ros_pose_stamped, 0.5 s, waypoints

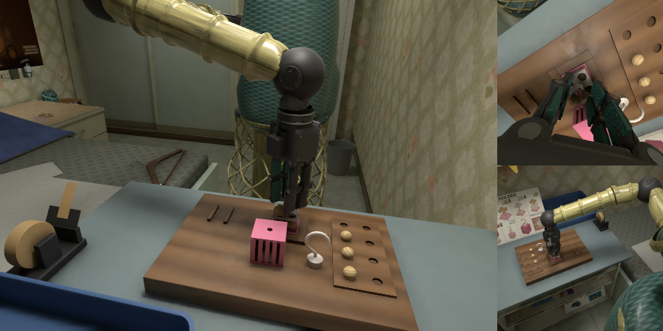R 695 165 114, 0 0 -100, 65 76 0, 32. Camera 1222 244 417, -87 -27 -41, -30 95 2
pose: {position: {x: 0.6948, y: 0.1651, z: 0.1143}, orientation: {x: -0.346, y: -0.938, z: -0.001, w: 0.001}}
gripper: {position: 0.0316}

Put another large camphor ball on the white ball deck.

pose: {position: {x: 0.7302, y: 0.2184, z: 0.1443}, orientation: {x: -0.480, y: -0.877, z: -0.002, w: 0.002}}
